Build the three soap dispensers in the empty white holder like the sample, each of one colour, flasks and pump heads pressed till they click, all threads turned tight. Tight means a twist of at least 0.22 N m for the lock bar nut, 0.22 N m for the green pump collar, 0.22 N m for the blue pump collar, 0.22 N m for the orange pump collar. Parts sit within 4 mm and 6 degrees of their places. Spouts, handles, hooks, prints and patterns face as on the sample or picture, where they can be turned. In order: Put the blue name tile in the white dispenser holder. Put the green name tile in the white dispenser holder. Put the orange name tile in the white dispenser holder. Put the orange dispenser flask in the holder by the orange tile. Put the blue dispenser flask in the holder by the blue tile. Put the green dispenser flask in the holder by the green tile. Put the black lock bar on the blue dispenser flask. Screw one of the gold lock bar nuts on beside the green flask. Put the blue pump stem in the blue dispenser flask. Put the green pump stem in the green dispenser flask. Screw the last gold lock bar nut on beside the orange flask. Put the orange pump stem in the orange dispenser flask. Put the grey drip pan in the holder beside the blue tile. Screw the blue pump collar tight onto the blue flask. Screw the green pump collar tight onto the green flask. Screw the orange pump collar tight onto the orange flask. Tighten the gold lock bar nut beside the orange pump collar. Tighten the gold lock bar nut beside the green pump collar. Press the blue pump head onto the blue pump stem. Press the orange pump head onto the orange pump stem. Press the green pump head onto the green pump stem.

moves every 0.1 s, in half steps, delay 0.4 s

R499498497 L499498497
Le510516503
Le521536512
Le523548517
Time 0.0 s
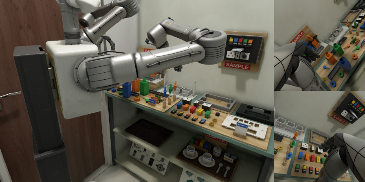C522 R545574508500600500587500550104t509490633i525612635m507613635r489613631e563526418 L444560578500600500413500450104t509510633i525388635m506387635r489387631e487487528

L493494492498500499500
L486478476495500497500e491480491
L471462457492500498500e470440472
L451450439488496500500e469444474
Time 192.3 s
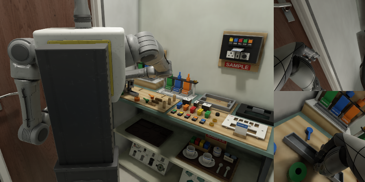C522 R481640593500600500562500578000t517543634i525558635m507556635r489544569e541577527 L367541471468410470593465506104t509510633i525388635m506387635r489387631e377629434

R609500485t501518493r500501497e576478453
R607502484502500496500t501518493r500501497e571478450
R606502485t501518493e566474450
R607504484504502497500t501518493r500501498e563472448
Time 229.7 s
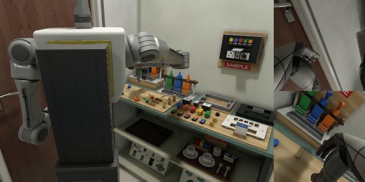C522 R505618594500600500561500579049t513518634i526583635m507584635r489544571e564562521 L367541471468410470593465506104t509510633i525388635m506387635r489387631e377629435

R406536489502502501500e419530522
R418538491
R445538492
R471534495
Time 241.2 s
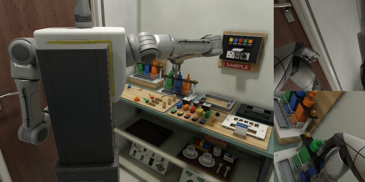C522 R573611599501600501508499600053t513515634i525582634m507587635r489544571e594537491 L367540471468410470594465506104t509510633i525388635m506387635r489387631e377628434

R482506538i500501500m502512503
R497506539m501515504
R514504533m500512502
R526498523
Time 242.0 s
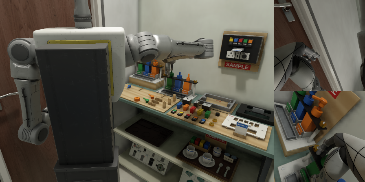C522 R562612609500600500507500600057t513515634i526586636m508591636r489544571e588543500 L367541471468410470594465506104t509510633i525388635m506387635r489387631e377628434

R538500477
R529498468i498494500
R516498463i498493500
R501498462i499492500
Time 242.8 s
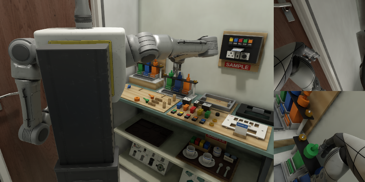C522 R578612605500600500507500600056t513515634i525588636m506587635r489544571e591539495 L367540471468410470594465506104t509510633i525388635m506387635r489387631e377629434

R448500503i502503500
R451500514i501503500
R454500525
R463504534m502511502
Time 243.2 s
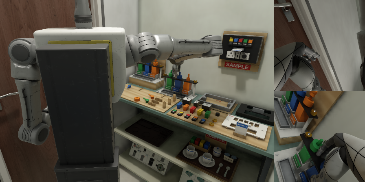C522 R573612599501600500508500600053t513515634i524582635m506587635r489544571e594538490 L367540471468410470594465506104t509510633i525388635m506387635r489387631e377629435

R479506539i500501500m503514503e478508540
R497508539m502515503
R517502532m501511501
R526496523t500502500i500498500m499500500
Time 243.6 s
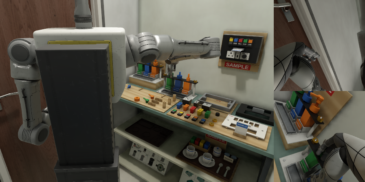C522 R563611602501600501508499600050t513515634i526586635m506577633r489544571e591541496 L367541470468410470593465506104t509510633i525388635m506387635r489387631e377629435

R538500523t500504500i500499500m499497499
R541502525t501508499i500496500m499493499r500500498
R525500516t501513498i499494499m499492498r500500497
Rt501514498i499493499m499492499r500500497
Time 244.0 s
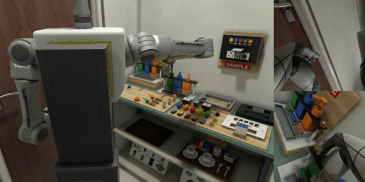C522 R563612610501600500507500600058t513515634i526586635m508592636r489543571e587542501 L367541471468410470594465506104t509510633i525388635m506387635r489387631e377629435

Rt499495501i500501501m500498501r500500502
R499496497t498490501i501504501m500501501
R499496497i501503501m500501501
R495494488t499493500i500504500m500504500
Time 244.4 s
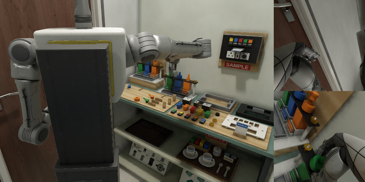C522 R570613614500600500507500600041t515525633i525581635m507584634r489544569e586543503 L367541471468410470594465506104t509510633i525388635m506387635r489387631e377629435

R496490477
R513490477
R529494480
R534498475
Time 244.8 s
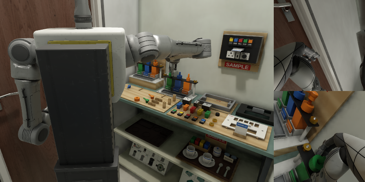C522 R570613614500600500507500600049t513518634i526583636m507583635r489543571e586543503 L367541471468410470594465506104t509510633i525388635m506387635r489387631e377629434

R528500470i499495499
R516498463
R502498460i500492499
R484498462
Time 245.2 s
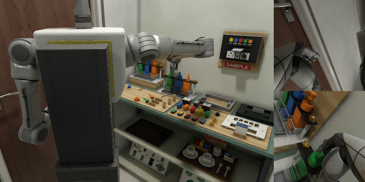C522 R573611610500600500507500600058t513515634i526590636m507587635r489544571e589541500 L367541471468410470594465506104t509510633i525388635m506387635r489387631e377629434

R468498467i500495500
R457500479t500501500i501498500
R448500490
R448500499i501503501
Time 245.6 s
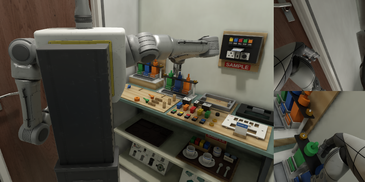C522 R577612604501600500507500600057t513514634i525587635m507587635r489544571e592538493 L367540471468410470594465506104t509510633i525388635m506387635r489387631e377629434

R447502505i500504501
R455502519
R468504533m502507501e479512539
R484504541m501509502
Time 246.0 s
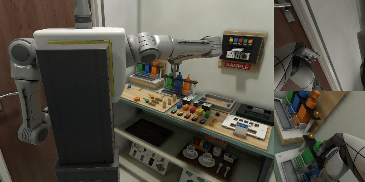C522 R570611599501600501508499600053t513515634i525582635m506587635r489544571e594538491 L367541471468410470594465506104t509510633i525388635m506387635r489387631e377629435

R499502543m501509502
R514498537
R525496530m500501500
R537498520m499498500
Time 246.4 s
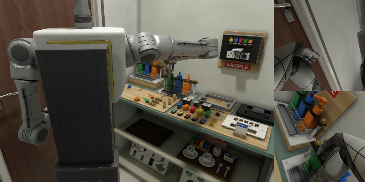C522 R561611602501600501507499600052t513515634i525586636m507581634r489544571e591541496 L367541470468410470593465506104t509510633i525388635m506387635r489387631e377629435

R544496508m499497499
R549496495
R548496483
R536498472
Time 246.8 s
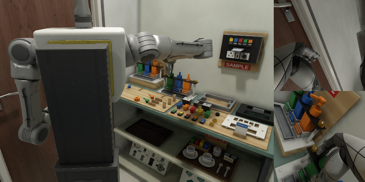C522 R564612611500600500507500600057t513515634i525586636m508590636r489543571e587543502 L367541471468410470594465506104t509510633i525388635m506387635r489387631e377629434

R522496464
R509496459
R496498457
R484498459
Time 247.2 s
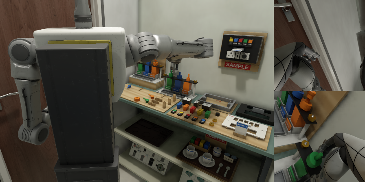C522 R574612611500600500507500600056t513515634i525587636m507587635r489544571e588541500 L367541471468410470594465506104t509510633i525388635m506387635r489387631e377629434

R470498463i501498499
R457498474e504494493
R446498486
R447498501500500500500i500501500
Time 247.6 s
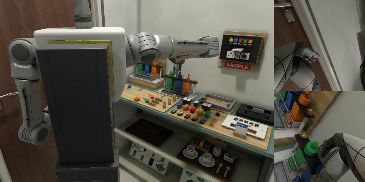C522 R577612603501600500507500600056t513515634i525588636m507587635r489544571e592539493 L367541471468410470594465506104t509510633i525388635m506387635r489387631e377629434

R449500513
R459502525i500501501m501502501
R471502536
R486502542m501507502
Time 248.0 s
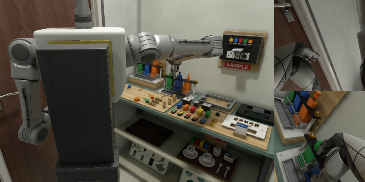C522 R570612598501600500507499600055t513515634i526586635m506586635r489544571e594538490 L367541471468410470594465506104t509510633i525388635m506387635r489387631e377629434

R499502543m501510502
R514500537m500507501
R522496530500498500500t500502500i500498500m500499500
R527500522500486500500i500499500m499498500
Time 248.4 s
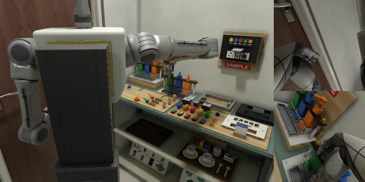C522 R561612602501600501508499600052t513515634i526587636m507579634r489544571e591541496 L367541470468410470593465506104t509510633i525388635m506387635r489387631e377629435

R526498514500474500500t500507500i500498500m499495499r500500499
R526496510500470500500t501512498i500495499m499493498r500500497
R523496508503470499500t501515498i499493499m500492498
R514496503503480499500t499498500i500499500m500500501r500500501
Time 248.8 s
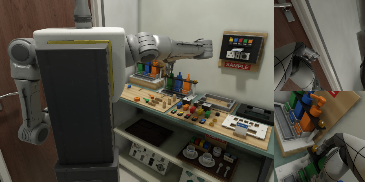C522 R563612611500600500507500600056t513515634i526586636m507589636r489543571e587543502 L367541471468410470594465506104t509510633i525388635m506387635r489387631e377629435

R504496500t498491501i500503500m500503501
Rt498490501
Rt499495500
Rt500499500
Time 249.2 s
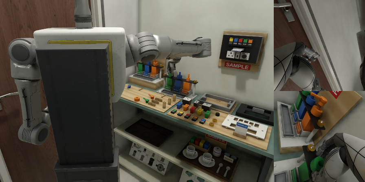C522 R570613614500600500484500599037t515526633i525580635m507580634r489544569e586541504 L367541471468410470594465506104t509510633i525388635m506387635r489387631e377629434

Rt500501500
R497496496
R495496497
hold
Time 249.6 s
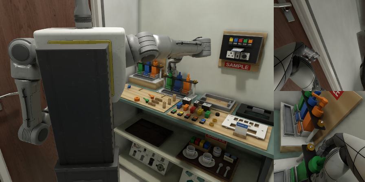C522 R570613614500600501483499598051t513517634i525584635m507584635r489543571e586541504 L367541471468410470594465506104t509510633i525388635m506387635r489387631e377629434

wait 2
R497498496t501503500i500497500m500497500
R500498496498502499500t501505500i500496500m500495500
R500498496498500499500
Rt501504500i500496500m500495500
Rt501503500i500496500m500495500
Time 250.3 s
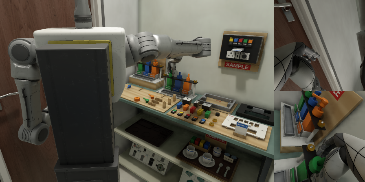C522 R570613614500600501483499599050t513518634i525584635m507584635r489543571e586541504 L367541471468410470594465506104t509510633i525388635m506387635r489387631e377629434

R496496498500502500500t500503500m500495500
R496496498500504500500t501503500i500496500m501500500
R497498496500508500500t501503500i500501500m500501500e498496504
R497498496500518500500t500499500i500501500m500499500
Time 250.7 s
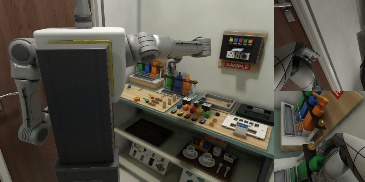C522 R570613614501600500483500599040t514523634i525580635m507579635r489543571e586541504 L367541471468410470594465506104t509510633i525388635m506387635r489387631e377629434

R497496496502528501500t501513497i499494499m499491497r500500499
R497498496500534500500t502527492i498486497m499484495r500500497
R499498497500534500500t504538486i498481495m499480492
R499496497500522500500t503532488i498484495m500482493r500500497
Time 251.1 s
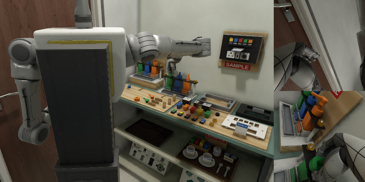C522 R570613614500600500486500599036t514525634i526577635m507577635r489543571e586541504 L367541471468410470594465506104t509510633i525388635m506387635r489387631e377629434

Rt504536486i498483495m500481493r500500497
Rt503535486r500500497
Rt503535486r500500497
R497496496501504498500t503535486m499481492r500501497
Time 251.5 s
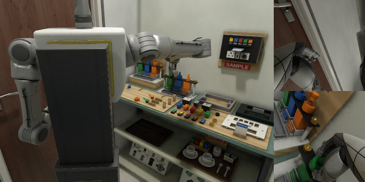C522 R570613614500600500509500600031t515528634i525575635m506575635r489544569e586542504 L367541471468410470594465506104t509510633i525388635m506387635r489387631e377629434

R496496498501524498500t503535486r500501497
R496496498500542500500t503535486r500501497
R496496498500532500500t503535486
Rt503535486r500501498
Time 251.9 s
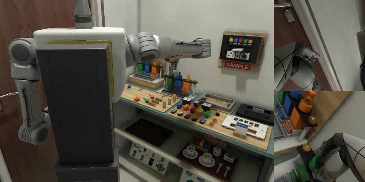C522 R570613614500600500512500599031t515528634i526575635m507575635r489544565e586542504 L367541471468410470594465506104t509510633i525388635m506387635r489387631e377629434

Rt503535486
R499496497t503535486m498480492r500502499
R499496497500506500500t505541482i497480494m498477491
R499496497500524500500t506549474i496475491m498473487
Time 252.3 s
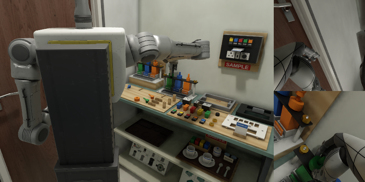C522 R570613614500600500531500595031t515528634i526575635m508576635r489545562e585545505 L367541471468410470594465506104t509510633i525388635m506387635r489387631e377629434

R499496497500540500500t504540483i497481494m499478491
R497496496501532498500t501514497i499494499m499492498
Rt500499500i500501500m499500500
Rt500499500i500502500m499500500
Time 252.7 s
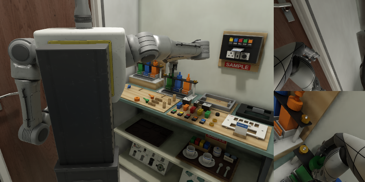C522 R570613614500600500538500593031t515528634i527575635m508576635r489547560e584545505 L367541471468410470594465506104t509510633i525388635m506387635r489387631e377629434

Rt500499500i499502500m500500499
R499498497i500501500m500500499
Rt500498500i500503500m500502500
Rt499493499i500506500m500505500r500498503
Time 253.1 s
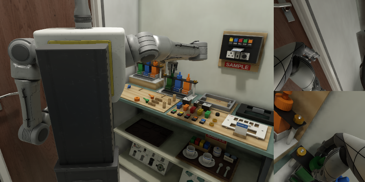C522 R569613614500600500550500587034t515527634i527576635m508578636r489547560e583547506 L367541471468410470594465506104t509510633i525388635m506387635r489387631e377629434

Rt499493500i499506500m499504500r500499505
Rt499496500i499503500m499502500r500499506
Rt500500501i499500501m499499500r500499506
Ri500498500m500498500r500499505
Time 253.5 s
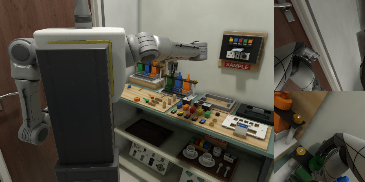C522 R570613614500600500550500587038t514525634i527579635m508579635r489547560e583547507 L367541471468410470594465506104t509510633i525388635m506387635r489387631e377629434

Rt500501500r500498504
R496494498i500498500r500499503
R498490499500498500500t500502500m500498500
R499480497500484500500t501506500i500496500m500495500
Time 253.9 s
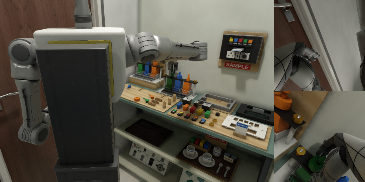C522 R570613614500600500550500586046t514520634i526582636m507581635r489545568e583547507 L367541471468410470594465506104t509510633i525388635m506387635r489387631e377629434

R499472497500470500500t501509500i500492500m500492500e511472492
R499478497500464500500t502510500i500490500m500490500
R497490496500464500500t501504500i500495500m500495500
R496496498500464500500t501503500i500495500
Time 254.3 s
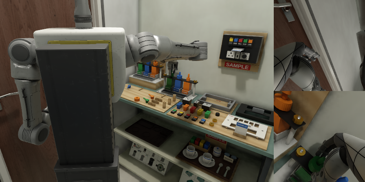C522 R569612614500600500548500588043t514521634i526581635m507580635r489543571e583547507 L367541471468410470594465506104t509510633i525388635m506387635r489387631e377629434

R498500499502466501500t500503499m500497499
R499504497502478501500t502519494i498490497m500489496r500500498
R499510497t504534486i497484494m499482492r500500497
R497518496t504536483i497483493m499481491r500500497
